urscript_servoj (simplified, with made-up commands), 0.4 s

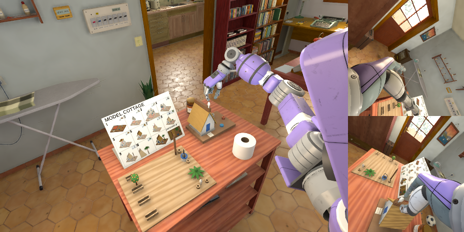R joints 136 104 -85 60 107 -91 -63, 281 -677 1061, 1 -2 -100, 93 36 0, 12, tips 14 27 124, 15 66 126, 7 43 72, -10 40 65. L joints 76 45 -11 135 63 -74 126, 481 96 1269, 29 -95 -5, -90 -29 31, 96, tips 15 12 123, 21 -106 124, 4 -106 125, -13 -107 122. Torso joints 427. Base. Camera 379 162 1597, 10 -79 -61, -100 -7 -7
right: servoj([2.3651, 1.8180, -1.4872, 1.0438, 1.8723, -1.5839, -1.1060])
right: rq_move(222)
right: set_thumb([0.014, 0.027, 0.124])
right: set_index([0.015, 0.066, 0.126])
right: set_middle([0.007, 0.043, 0.072])
right: set_ring([-0.010, 0.040, 0.065])
left: servoj([1.3209, 0.7836, -0.1920, 2.3489, 1.1028, -1.2871, 2.2068])
left: rq_move(0)
left: set_thumb([0.015, 0.012, 0.123])
left: set_index([0.021, -0.106, 0.124])
left: set_middle([0.004, -0.106, 0.125])
left: set_ring([-0.013, -0.107, 0.122])
set_torso([0.427])
set_base([0.000, 0.000, 0.0000])

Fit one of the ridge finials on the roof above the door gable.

right: servoj([2.3577, 1.8010, -1.4777, 1.0063, 1.8680, -1.6141, -1.1112])
right: set_thumb([0.015, 0.027, 0.124])
right: set_middle([0.006, 0.044, 0.075])
right: set_ring([-0.010, 0.040, 0.066])
set_base([0.000, 0.000, -0.0001])
